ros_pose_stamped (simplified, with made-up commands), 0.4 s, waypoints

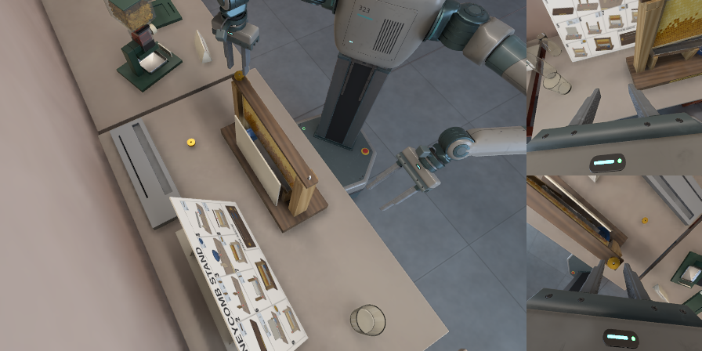R 421 -359 374, 0 0 -100, -10 -100 0, 45. L 599 194 238, 54 -44 -72, -67 -74 -4, 66. Base. Camera 1086 12 1178, -39 -16 -91, -40 91 1
right_pose: {position: {x: 0.4209, y: -0.3591, z: 0.3738}, orientation: {x: 0.999, y: -0.049, z: 0.000, w: 0.002}}
right_gripper: {position: 0.0446}
left_pose: {position: {x: 0.5991, y: 0.1940, z: 0.2382}, orientation: {x: 0.861, y: -0.342, z: 0.357, w: 0.116}}
left_gripper: {position: 0.0663}
base: {forward: 0.0000, left: 0.0000, turn_left: 0.000}

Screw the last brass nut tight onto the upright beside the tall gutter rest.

right_pose: {position: {x: 0.4973, y: -0.4456, z: 0.3913}, orientation: {x: 0.997, y: -0.081, z: -0.003, w: 0.001}}
right_gripper: {position: 0.0452}
left_pose: {position: {x: 0.5991, y: 0.1938, z: 0.2382}, orientation: {x: 0.861, y: -0.342, z: 0.357, w: 0.116}}
base: {forward: 0.0000, left: 0.0001, turn_left: 0.000}
